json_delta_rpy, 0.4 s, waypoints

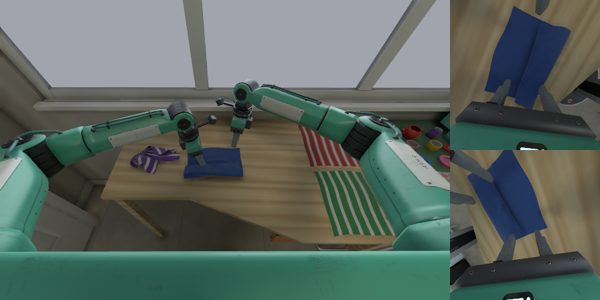R 611 -44 837, -22 14 -96, 93 -25 -25, 43. L 549 95 818, 0 -19 -98, -97 -25 5, 63. Base. Head 0 52. Camera 131 0 1395, 61 0 -79, 0 -100 0

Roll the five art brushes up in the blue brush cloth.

{"right": {"position": {"x": 3.8, "y": 0.7, "z": -1.7}, "rotation": {"roll": -5.3, "pitch": 0.4, "yaw": -14.0}, "grip": 0.36}, "left": {"position": {"x": 16.0, "y": 11.0, "z": 1.3}, "rotation": {"roll": 4.5, "pitch": 3.4, "yaw": 14.9}, "grip": 0.50}, "base": {"forward": 0.0, "left": -0.1, "turn_left": 0.0}}
